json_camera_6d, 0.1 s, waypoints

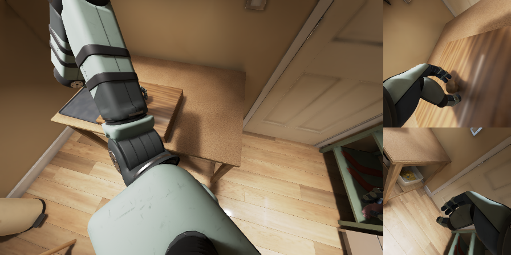R 470 207 331, 0 50 87, 7 -86 50, 15, tips 13 26 104, 18 53 105, 3 54 105, -11 53 102. L -248 -132 618, 1 49 87, -66 66 -36, 42, tips 13 -12 104, 20 -67 106, 5 -67 106, -8 -34 55. Base. Head 48 60. Camera 566, 0 -50 -86
{"right": {"position": [0.470, 0.207, 0.331], "rotation": [-0.998, -0.060, 0.034, 0.069, -0.865, 0.497], "gripper": 0.015, "thumb": [0.013, 0.026, 0.104], "index": [0.018, 0.053, 0.105], "middle": [0.003, 0.054, 0.105], "ring": [-0.011, 0.053, 0.102]}, "left": {"position": [-0.248, -0.132, 0.618], "rotation": [0.754, 0.570, -0.327, -0.657, 0.660, -0.364], "gripper": 0.042, "thumb": [0.013, -0.012, 0.104], "index": [0.020, -0.067, 0.106], "middle": [0.005, -0.067, 0.106], "ring": [-0.008, -0.034, 0.055]}, "base": [0.000, 0.000, 0.000], "head": [0.842, 1.042]}

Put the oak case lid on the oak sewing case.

{"right": {"position": [0.470, 0.206, 0.331], "rotation": [-0.998, -0.057, 0.033, 0.066, -0.864, 0.498], "gripper": 0.016, "thumb": [0.013, 0.025, 0.104], "index": [0.018, 0.052, 0.105], "middle": [0.003, 0.054, 0.105], "ring": [-0.011, 0.054, 0.102]}, "left": {"position": [-0.267, -0.180, 0.574], "rotation": [0.755, 0.568, -0.328, -0.656, 0.665, -0.358], "gripper": 0.043, "thumb": [0.013, -0.013, 0.104], "index": [0.020, -0.067, 0.106], "middle": [0.005, -0.068, 0.106], "ring": [-0.008, -0.034, 0.054]}, "base": [0.000, 0.000, 0.000], "head": [0.837, 1.040]}
